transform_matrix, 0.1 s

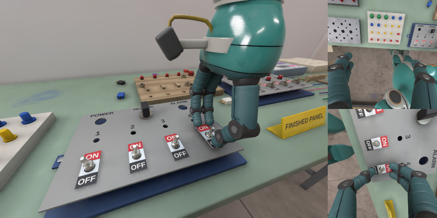R 304 -141 57, -1 1 -100, 99 -15 -1, 29, tips 0 -24 146, 12 23 147, -12 23 147. L 306 315 391, 0 0 -100, 0 -100 0, 126, tips 0 75 145, 12 -74 147, -12 -74 147. Base. Head -18 33. Camera 193 -27 183, 80 -26 -55, -30 -95 0
right matrix: 0.147 0.989 -0.007 0.304 0.989 -0.147 0.006 -0.141 0.005 -0.008 -1.000 0.057; gripper: 0.029; thumb: 0.000 -0.024 0.146; index: 0.012 0.023 0.147; middle: -0.012 0.023 0.147
left matrix: 1.000 -0.001 0.004 0.306 -0.001 -1.000 0.001 0.315 0.004 -0.001 -1.000 0.391; gripper: 0.126; thumb: 0.000 0.075 0.145; index: 0.012 -0.074 0.147; middle: -0.012 -0.074 0.147
base: 0.000 0.000 0.000
head: -0.309 0.577

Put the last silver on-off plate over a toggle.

right matrix: 0.147 0.989 -0.008 0.304 0.989 -0.146 0.006 -0.141 0.005 -0.009 -1.000 0.052; gripper: 0.014; thumb: 0.000 -0.014 0.143; index: 0.012 0.015 0.145; middle: -0.012 0.016 0.145
head: -0.309 0.574
